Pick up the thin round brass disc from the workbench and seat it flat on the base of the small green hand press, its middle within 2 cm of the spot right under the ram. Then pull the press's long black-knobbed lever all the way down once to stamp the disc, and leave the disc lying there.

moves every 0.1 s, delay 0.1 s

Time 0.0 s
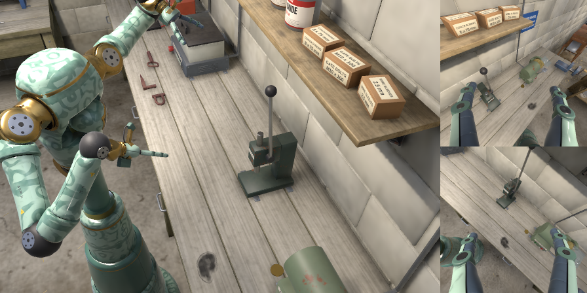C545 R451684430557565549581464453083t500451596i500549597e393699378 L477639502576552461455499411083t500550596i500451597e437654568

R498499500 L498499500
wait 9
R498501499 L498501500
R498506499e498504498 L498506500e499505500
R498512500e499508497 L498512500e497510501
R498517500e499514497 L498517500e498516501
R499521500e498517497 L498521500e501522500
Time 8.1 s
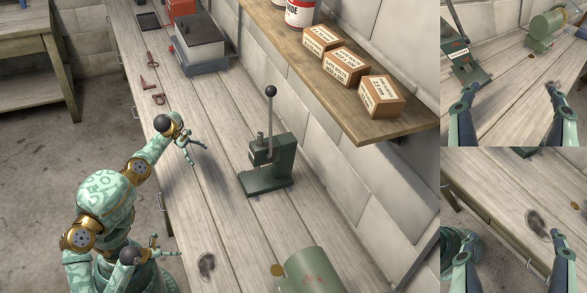C545 R451805430557565549581464453083t500450596i500549597e394813369 L476760500573553457452496412076t500544596i500457597e446781564

L497502483492512509500t500493494i500505495e499500500
L495501482491513509500i500502496
L495500482491513509500t500494499i500507500
L495499483491513509500t500500499i500500499
L494498485491511509500t500496501i500507500
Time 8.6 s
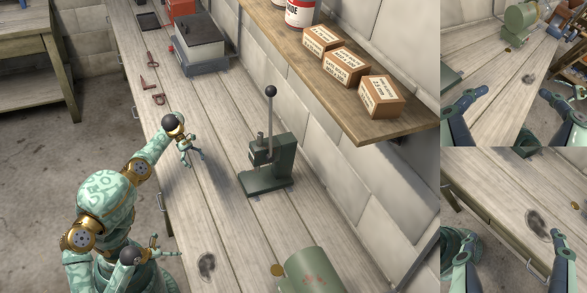C545 R451805430557565549581464453083t500450596i500549597e394813369 L475761491552555435436474428053t500533590i500468591e446781564

L496499491494507506500t500492500i500513498
Lt500489500i500517497
Lt500504499i500493500
hold
Lt500509499
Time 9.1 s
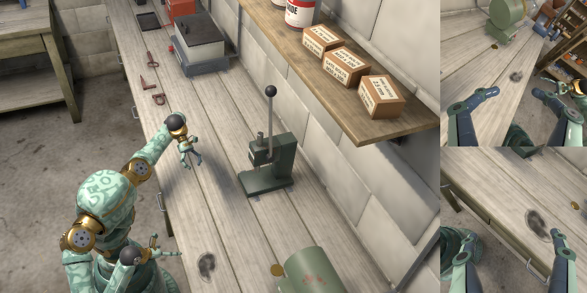C545 R451805430557565549581464453083t500450596i500549597e394813369 L473761487542553427432465436041t500528590i500476590e446781564

hold
L498500500
L497500500
hold
hold
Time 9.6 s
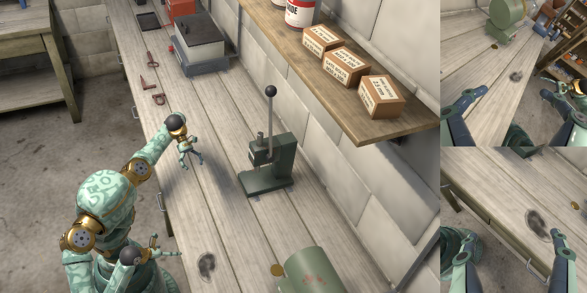C545 R451805430557565549581464453083t500450596i500549597e394813369 L473761487542553427432465435058t500535589i500466590e447781564

hold
L498499500499500500500
L498498497496503503500
L497496492491507507500
L496492486485511512500e505505497
L495486482479514518500e504505497
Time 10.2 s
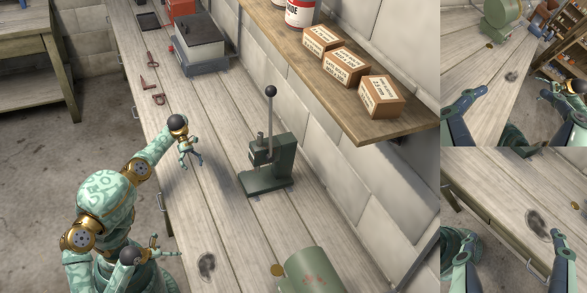C545 R451805430557565549581464453083t500450596i500549597e394813369 L472760486536550421431457442058t500535589i500466590e450784562

L496479481472517523500e513511492
L502471481466518528500e519516488
L512463483462517534500e522516484
L525458486459515539500e525517479
L542461487460511546500e526515475
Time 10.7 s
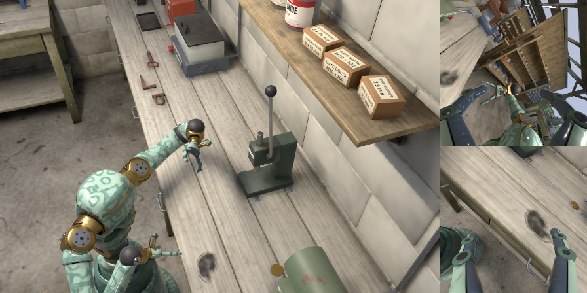C545 R451805430557565549581464453083t500450596i500549597e394813369 L473746475493504400455411500058t500535589i500466590e457789558

L561470485463507552500e528512469
L577487478468502557500e528509465
L587510467477498562500e526505463
L587536456487494564500
L578560447498492562500e521498460
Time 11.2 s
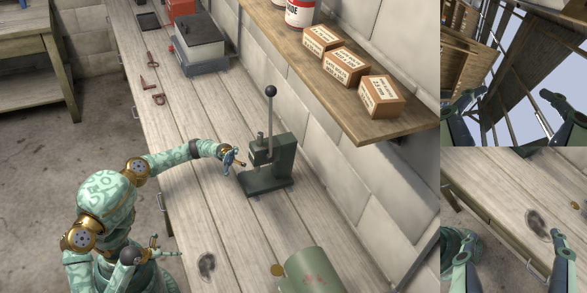C545 R451805430557565549581464453083t500450596i500549597e395813369 L510735464519443420546433559058t500535589i500466590e471795541

L561578444507491559500e518492461
L541589446516491556500e515491460
L522590455522490550500e512489461
L505586466525491543500e509486464
L494575479526492537500e506487467
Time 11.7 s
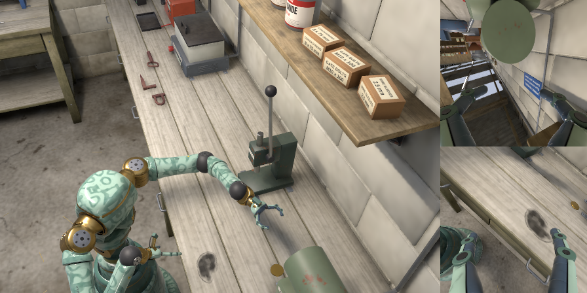C545 R451805430557565549581464453083t500450596i500549597e394813369 L541778436568509427574494567058t500535589i500466590e481791520

L488562490525493531500e503488472
L485548497522494524500e502489475
L486535502518495518500e501491480
L488523503513497513500e500494486
L492512503508498508500e500497490
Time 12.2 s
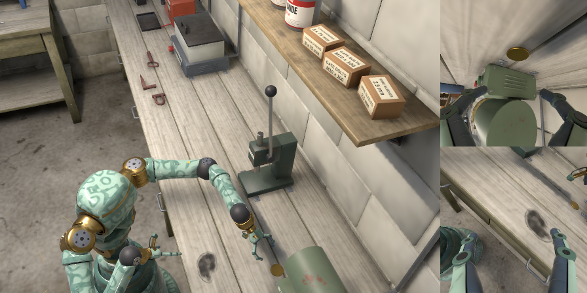C545 R451805430557565550581464453083t500450596i500549597e394813369 L536811431554570453565501576058t500535589i500466590e482785507

L496504502
hold
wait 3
L499499501
L499498501
L499498501
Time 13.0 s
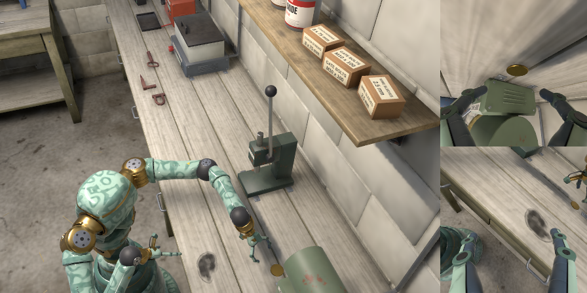C545 R451805430557565550581464453083t500450596i500549597e395813369 L534815431550576459564500577058t500535589i500466590e482784505

hold
hold
L505501498
L511503494
L516507489
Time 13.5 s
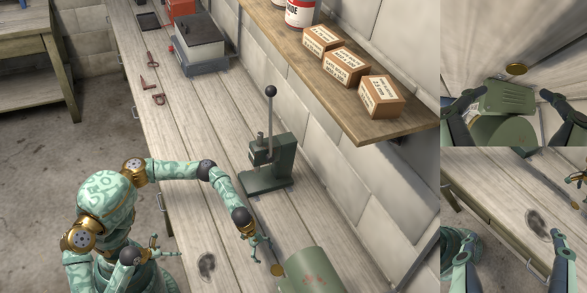C545 R451805430557565550581464453083t500450596i500549597e395813369 L536815430550576459564500577058t500535589i500466590e482784504

L520510486
L521514487
L517517489500500500500
L510520494
L504518498
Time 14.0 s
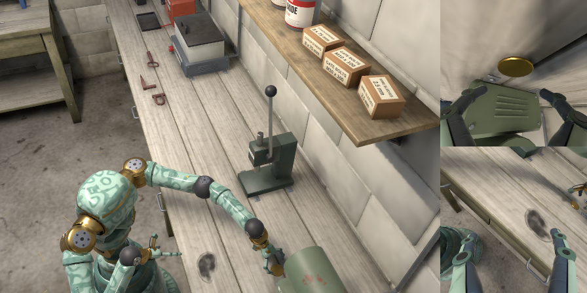C545 R451805430557565550581464453083t500450596i500549597e395813369 L546823423549577459564500577058t500535589i500466590e480789487

L501513501
L499508501
L498505501
L498503502
hold
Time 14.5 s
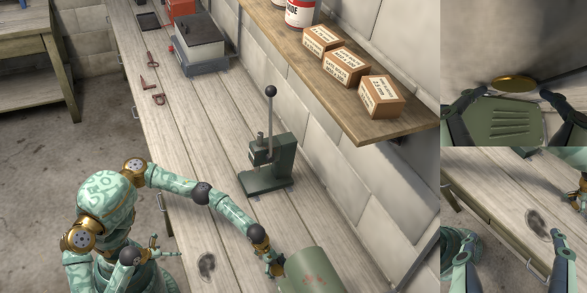C545 R451805430557565550581464453083t500450596i500549597e395813369 L548828423550576459564500577058t500535589i500466590e479792483

hold
L497504502t500496496i500506496
L497506502
L498506502t500495497
Lt500497498i500505498
Lt500496499i500505499
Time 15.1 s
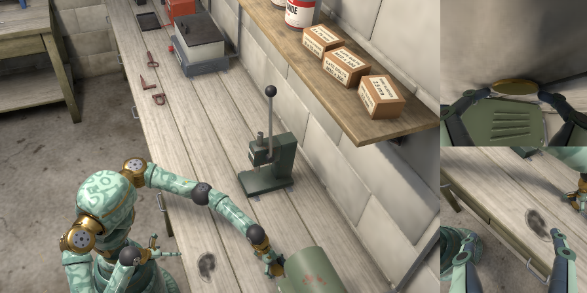C545 R451805430557565550581464453083t500450596i500549597e395813369 L547829423550576459564500577049t500531585i500471586e478793482

Lt500487500
Lt500490500i500505500
Lt500499500i500501500
Lt500498499i500509498
Lt500494498i500515496
